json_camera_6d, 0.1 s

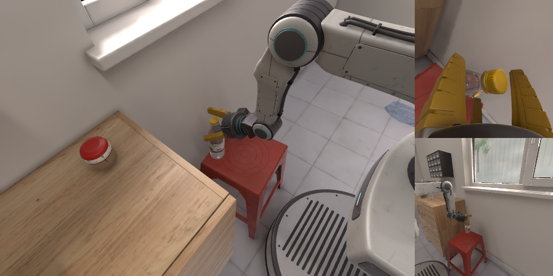R 22 -47 781, -59 -5 80, -28 -92 -26, 88. Camera 1211, -9 -60 -80
{"arm": {"position": [0.022, -0.047, 0.781], "rotation": [-0.755, 0.381, -0.535, -0.279, -0.923, -0.264], "gripper": 0.088}}

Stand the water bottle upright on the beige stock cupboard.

{"arm": {"position": [0.021, -0.047, 0.782], "rotation": [-0.753, 0.377, -0.539, -0.273, -0.924, -0.266], "gripper": 0.048}}
